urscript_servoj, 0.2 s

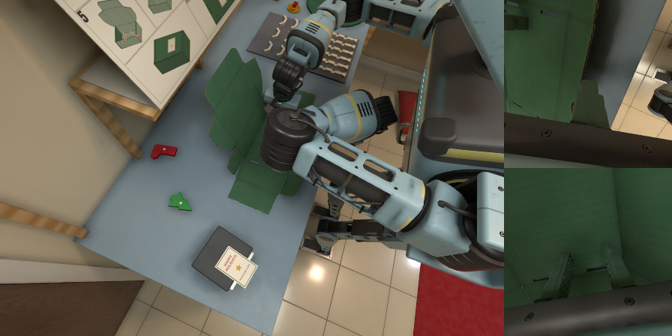R joints 104 27 -100 103 -103 78 -11, 450 -90 15, 1 0 -100, 100 -1 1, 40. L joints 111 -7 -112 126 -123 94 47, 278 -42 47, 42 0 -91, -91 2 -42, 0. Torso joints 422. Base. Camera 369 444 726, 12 -40 -91, -93 -38 5
servoj([1.8234, 0.4712, -1.7491, 1.8023, -1.7979, 1.3579, -0.1887]) # right
rq_move(162) # right
servoj([1.9342, -0.1269, -1.9528, 2.1983, -2.1507, 1.6399, 0.8176]) # left
rq_move(255) # left
set_torso([0.422])
set_base([0.000, 0.000, 0.0000])

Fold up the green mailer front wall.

servoj([1.8070, 0.4672, -1.7614, 1.7933, -1.8198, 1.3377, -0.1895]) # right
servoj([1.9405, -0.1233, -1.9510, 2.1936, -2.1564, 1.6396, 0.8113]) # left
